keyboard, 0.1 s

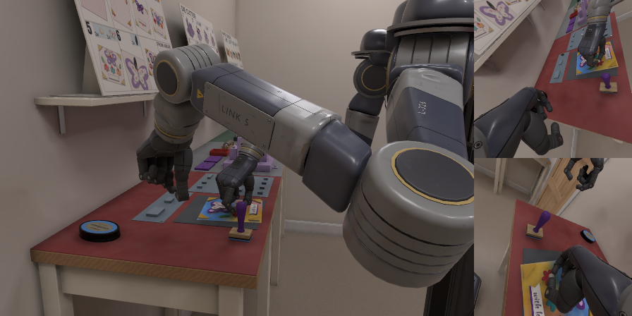R 5 312 796, 0 100 0, -71 0 -71, 1, tips 18 34 106, 19 56 109, 6 45 63, -10 43 56, -22 41 51. L -104 196 558, 0 100 0, 49 0 -87, 12, tips 18 -28 107, 17 -67 108, 6 -43 74, -10 -40 66, -22 -39 59. Base. Camera 1144, 0 22 98, 100 -1 0

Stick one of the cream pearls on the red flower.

R> f3 x1
